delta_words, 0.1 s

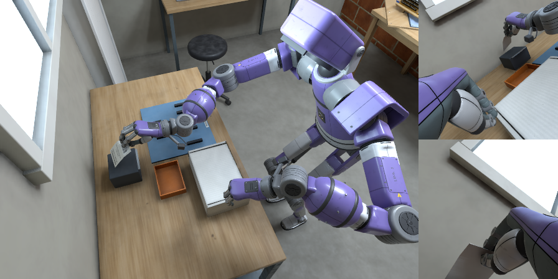R -317 762 581, -83 50 -26, -48 -87 -15, 0, tips 15 43 123, 21 52 125, 4 57 125, -12 53 121. L 59 793 390, -28 95 11, 96 28 0, 0, tips 14 -42 124, 21 -51 126, 4 -50 125, -13 -50 122. Base. Camera 938, -2 79 62, 100 2 0

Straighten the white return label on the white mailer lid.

R right 1t502509496i499492497m501497498r500500500 L right 1 open 1t500498499i500502499m500500500r500500500 B479502493
